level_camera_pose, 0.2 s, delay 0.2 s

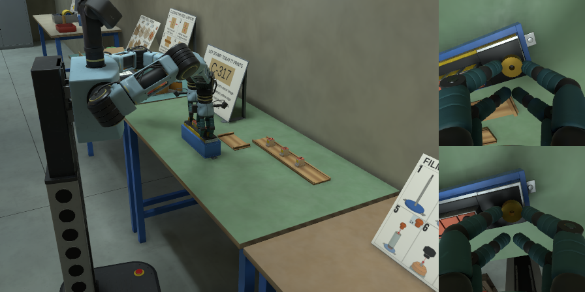R -56 724 1670, -1 100 0, 25 0 -97, 20, tips 19 -18 131, 19 18 131, -19 9 128, -19 -10 128. L -106 724 1846, 0 100 0, -13 0 99, 20, tips 18 18 131, 19 -18 131, -19 -8 128, -19 8 128. Base. Camera 826, 0 42 91, 100 0 0
R486681668499600500525500403020t500500500i500500500m500500500r500500500 L473681712500600500487500599020t500500500i500500500m500500500r500500500 B500500500

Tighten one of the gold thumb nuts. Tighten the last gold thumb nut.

R487681666499600499547500412024t500497500i500503500m500505501r500494501 L473681713500600500465500594024t500503500i500497500m500496500r500503500
